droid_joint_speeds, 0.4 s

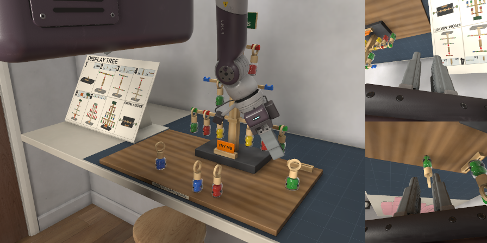R joints -17 78 16 76 98 -30 -23, 490 -175 117, 22 -45 -87, 88 48 -2, 23. L joints 40 42 12 106 -104 -29 41, 453 380 329, 44 -24 -87, 48 88 0, 21. Torso joints 981. Base. Camera -196 -438 432, 74 59 -32, 62 -78 -1

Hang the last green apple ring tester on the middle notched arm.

[0.09, 0.29, -0.07, -0.28, -0.04, 0.00, -0.05, 0.75, 0.00, 0.00, 0.00, 0.00, 0.00, 0.00, 0.00, 0.77, 0.000, 0.000, 0.000, 0.000]
